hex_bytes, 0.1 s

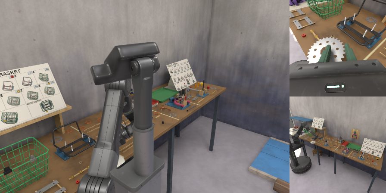R -239 721 1042, -89 44 -14, -21 -10 97, 38. Base. Camera 812, 0 38 93, 100 1 0

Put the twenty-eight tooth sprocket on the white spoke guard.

71F7B17E488580181CBB4800800800
